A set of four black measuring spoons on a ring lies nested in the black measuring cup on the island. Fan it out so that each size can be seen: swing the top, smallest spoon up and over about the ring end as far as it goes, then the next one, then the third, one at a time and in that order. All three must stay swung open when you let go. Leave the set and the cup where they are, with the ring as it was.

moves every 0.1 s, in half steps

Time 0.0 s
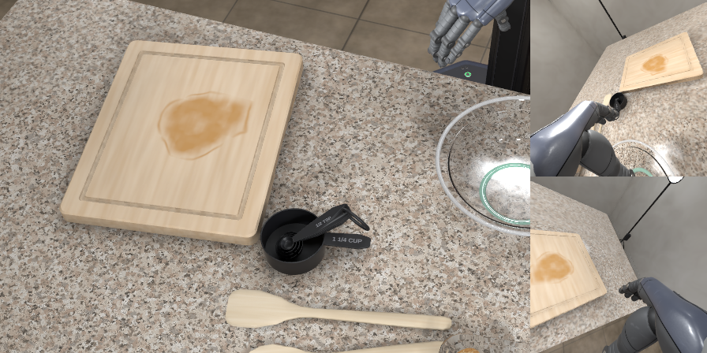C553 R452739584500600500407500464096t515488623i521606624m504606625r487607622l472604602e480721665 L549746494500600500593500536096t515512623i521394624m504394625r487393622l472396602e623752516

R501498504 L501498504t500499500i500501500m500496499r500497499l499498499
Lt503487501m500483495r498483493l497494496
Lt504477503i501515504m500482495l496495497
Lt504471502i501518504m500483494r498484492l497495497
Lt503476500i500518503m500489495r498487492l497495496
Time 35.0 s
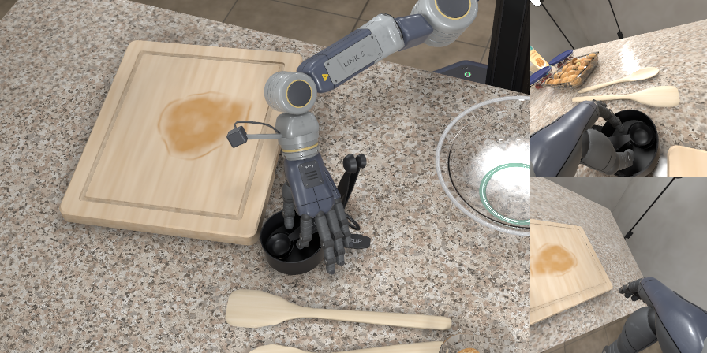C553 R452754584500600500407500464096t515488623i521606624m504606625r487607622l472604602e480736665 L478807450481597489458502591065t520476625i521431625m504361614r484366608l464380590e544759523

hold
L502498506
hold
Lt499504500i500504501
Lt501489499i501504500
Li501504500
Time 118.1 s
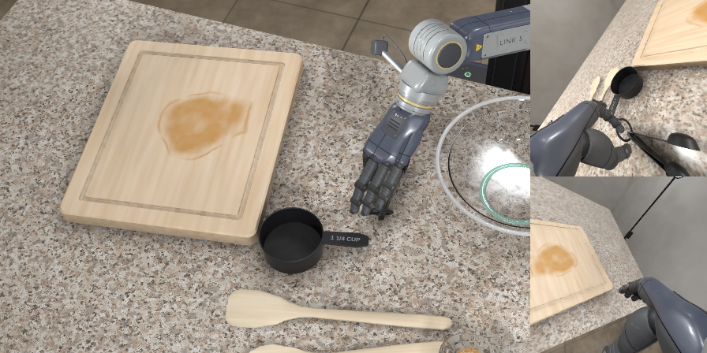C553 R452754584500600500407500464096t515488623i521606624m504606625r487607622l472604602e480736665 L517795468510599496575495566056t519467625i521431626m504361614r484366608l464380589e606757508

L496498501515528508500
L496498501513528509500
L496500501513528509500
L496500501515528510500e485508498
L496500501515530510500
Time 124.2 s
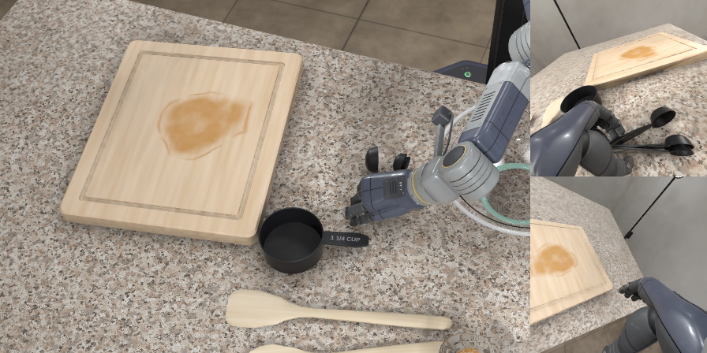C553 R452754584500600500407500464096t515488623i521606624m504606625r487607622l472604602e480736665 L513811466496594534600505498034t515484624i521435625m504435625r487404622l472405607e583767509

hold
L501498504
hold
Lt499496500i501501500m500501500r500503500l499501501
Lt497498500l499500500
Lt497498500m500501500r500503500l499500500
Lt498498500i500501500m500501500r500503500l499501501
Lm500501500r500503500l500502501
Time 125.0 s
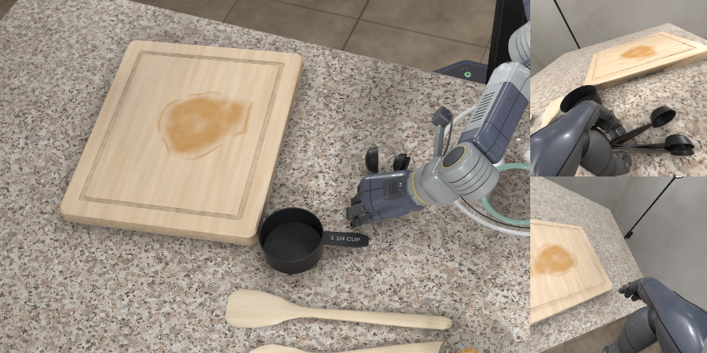C553 R452754584500600500407500464096t515488623i521606624m504606625r487607622l472604602e480736665 L513811466496594534600505498030t512482624i522436625m504437625r487407622l471406607e583767509

Lt500498500i500501500m500501500r500503500l500501500
Lt500498500i500501500m500501500r500503500
Lm500501500r500503500l500499500
Lt500498500i500501500m500501500r500503500l500499500
Lm500501500
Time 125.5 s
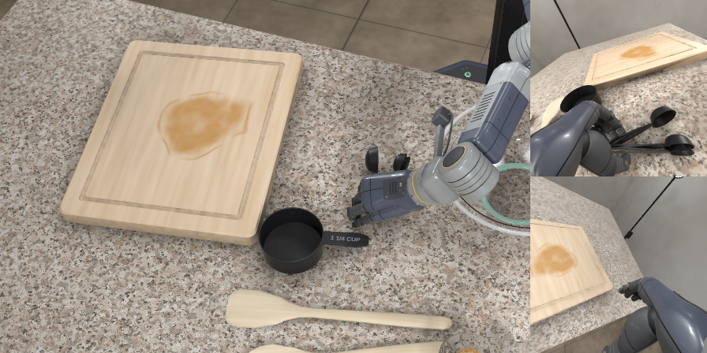C553 R452754584500600500407500464096t515488623i521606624m504606625r487607622l472604602e480736665 L513811466496594534600505498025t512479624i522438625m504438625r487413622l472408608e583767509

Li500501500m500501500r500502500l500499500
Lt500498500m500501500
Li500501500m500501500
Lm500501500
Lt500499501i500501500m500501500
Lt500499501
Lt500498500i500501500
Lt501496500
hold
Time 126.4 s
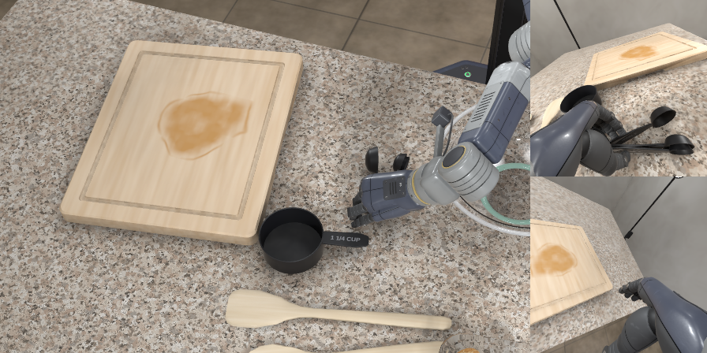C553 R452754584500600500407500464096t515488623i521606624m504606625r487607622l472604602e480736665 L513811466496594534600505498019t513475625i521440625m504440625r487414622l471407608e583767509

Lt500497500
Lt500497500
Lt500496500
Lt501496500
Lt501496500
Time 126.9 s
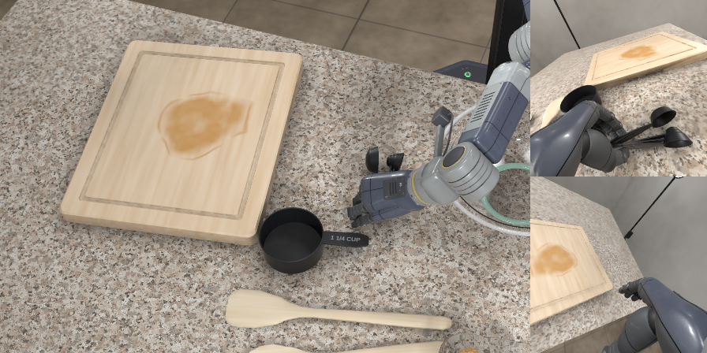C553 R452754584500600500407500464096t515488623i521606624m504606625r487607622l472604602e480736665 L513811466496594534600505498014t514470625i521440625m504440625r487414622l471407608e583767509

Lt501496499
Lt501496499
Lt501496499
hold
Lt500497500
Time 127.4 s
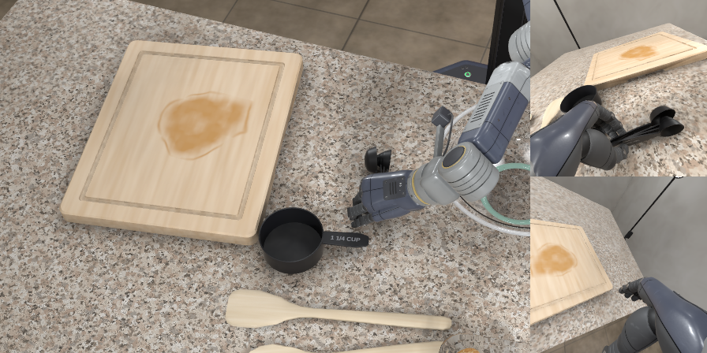C553 R452754584500600500407500464096t515488623i521606624m504606625r487607622l472604602e480736665 L513811466496594534600505498009t515465624i521440625m504440625r487414622l471407608e583767509

Lt500497500
Lt501496499i500501500m500501500
Lt501496499
Lt501496499i499501500
Lt500495499
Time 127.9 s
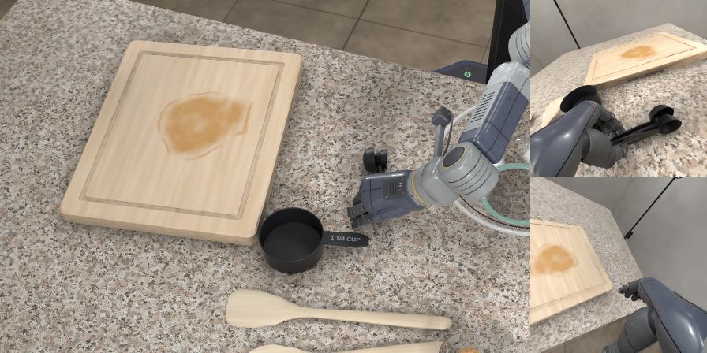C553 R452754584500600500407500464096t515488623i521606624m504606625r487607622l472604602e480736665 L513811466496594534600505498008t515463624i521439626m504440626r487414622l471407608e583767509

hold
Li500501500
hold
Lt501496499m500502499
hold
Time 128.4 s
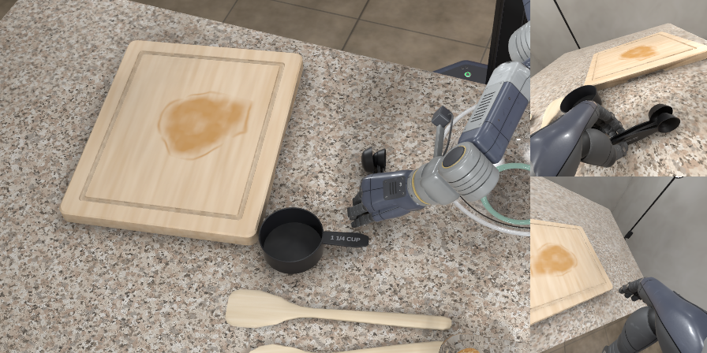C553 R452754584500600500407500464096t515488623i521606624m504606625r487607622l472604602e480736665 L513811466496594534600505498007t515461624i521438626m504439626r487414622l471407608e583767509

hold
L501494504
L501492504
L503488503
L503484503
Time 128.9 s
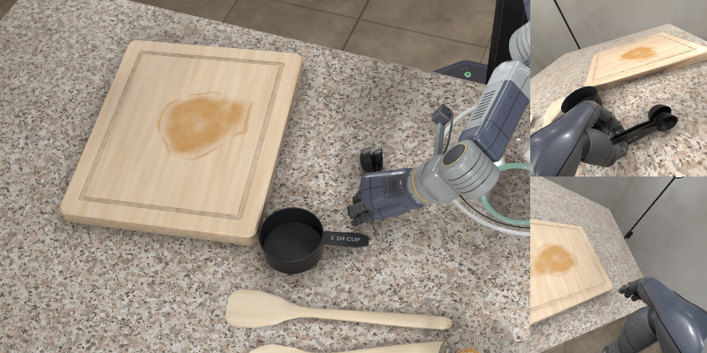C553 R452754584500600500407500464096t515488623i521606624m504606625r487607622l472604602e480736665 L513810466496594534600505498007t516461624i521438626m504440626r487414622l471407608e584767509

L501484504e501486498
L501488504
hold
hold
hold
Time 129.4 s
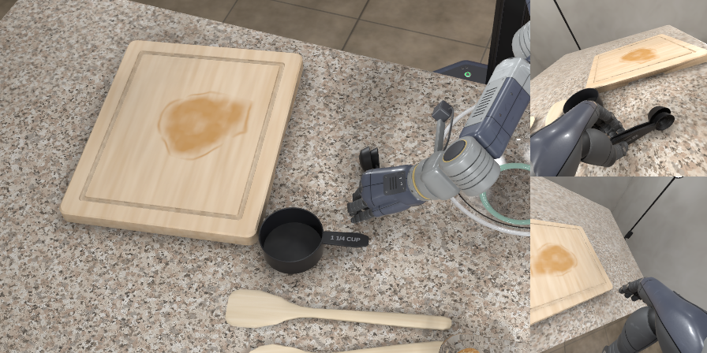C553 R452754584500600500407500464096t515488623i521606624m504606625r487607622l472604602e480736665 L513808466496594534600505498007t516461624i521438626m504440626r487414622l471407608e584765508

hold
hold
hold
hold
hold
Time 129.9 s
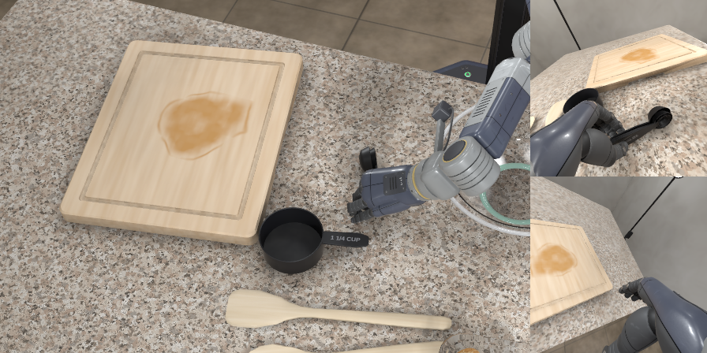C553 R452754584500600500407500464096t515488623i521606624m504606625r487607622l472604602e480736665 L513808466496594534600505498007t516461624i521438626m504440626r487414622l471407608e584765508

hold
hold
hold
hold
hold
